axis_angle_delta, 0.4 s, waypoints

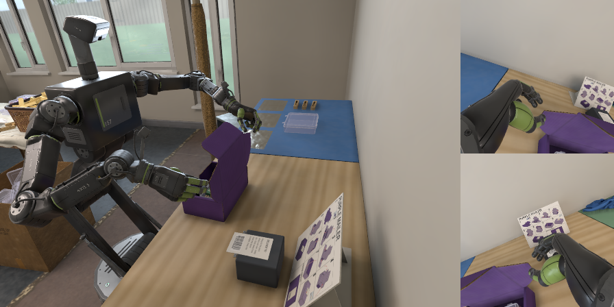R 586 -209 217, 36 76 -54, 90 -43 -1, 22, tips 15 28 124, 23 65 125, 6 65 126, -10 40 66, -21 39 59. L 587 206 213, 37 -75 -55, -90 -44 0, 22, tips 15 -29 124, 23 -65 125, 6 -65 125, -10 -40 66, -21 -39 59. Base. Camera 971 -785 658, -39 80 -46, 91 40 -8

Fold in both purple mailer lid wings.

right position: 0.2 0.5 -0.4; rotation: 0.65 0.76 0.00 0.1; gripper: 2.2; thumb: 0.0 0.1 -0.1; index: 0.0 0.0 0.0; middle: 0.0 0.0 0.0; ring: 0.0 0.0 0.0; little: 0.0 0.0 0.0
left position: 0.3 -0.5 -0.4; rotation: 0.72 0.33 0.62 0.1; gripper: 2.2; thumb: 0.0 -0.1 0.0; index: 0.0 0.1 0.0; middle: 0.1 0.0 0.0; ring: 0.0 0.0 0.0; little: 0.0 0.0 0.0
base: 0.0 0.0 0.0
